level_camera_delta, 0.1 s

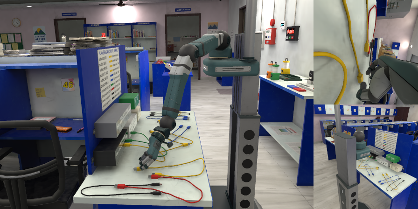R -92 528 1016, -74 67 -7, 9 0 -100, 15, tips 17 26 106, 17 68 108, 6 44 74. Base. Camera 546, -1 24 97, 100 3 0

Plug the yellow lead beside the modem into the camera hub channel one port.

R500514500500500500499t500501499i500498499m500500499 B500500500
